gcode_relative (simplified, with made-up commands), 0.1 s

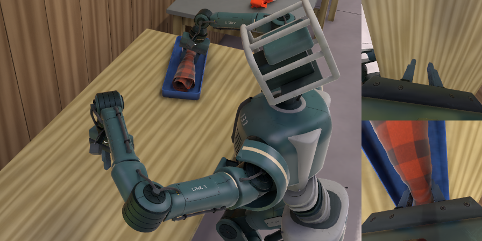R 518 -492 34, 26 8 -96, 93 26 27, 40. L 408 276 164, 0 1 -100, 99 -14 0, 30. Base. Camera -130 1099 1093, 30 -72 -62, -92 -40 2

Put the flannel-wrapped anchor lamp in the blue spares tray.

T1 G91 G1 X0.0 Y0.0 Z0.0 A0.0 B0.0 C0.0 S29.9
